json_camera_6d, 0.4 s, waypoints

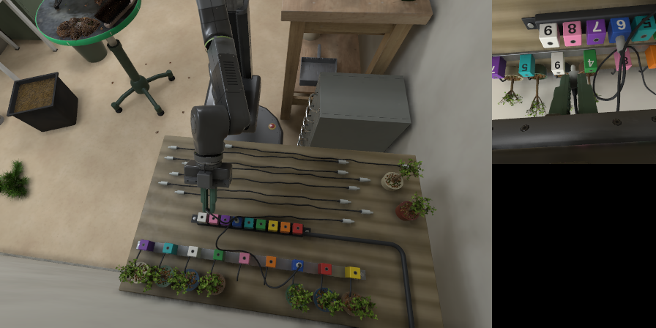R -97 113 647, -5 93 37, 99 9 -10, 8. Base. Camera 740, -7 -41 -91
{"arm": {"position": [-0.097, 0.113, 0.647], "rotation": [0.122, -0.364, 0.923, 0.991, 0.088, -0.096], "gripper": 0.008}, "base": [0.000, 0.000, 0.000]}

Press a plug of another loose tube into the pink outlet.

{"arm": {"position": [-0.095, 0.129, 0.671], "rotation": [0.129, -0.356, 0.925, 0.991, 0.083, -0.106], "gripper": 0.000}, "base": [0.000, 0.000, 0.000]}
